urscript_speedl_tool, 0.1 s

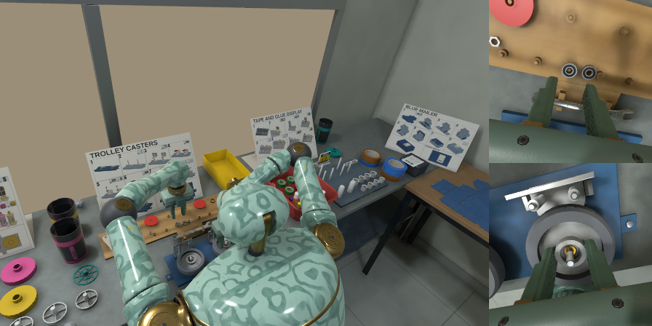R 21 869 706, 0 100 1, 84 0 54, 33. L -175 845 811, 0 100 -1, 84 1 55, 31. Base. Camera 926, 6 58 81, 99 -10 0

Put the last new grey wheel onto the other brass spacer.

speedl(in_tool([0.000, 0.000, 0.000, 0.00, 0.00, 0.00]), a=5) # right
rq_move(255) # right
speedl(in_tool([0.000, 0.000, 0.000, 0.00, 0.00, 0.00]), a=5) # left
rq_move(184) # left
set_base([0.000, 0.000, 0.00])
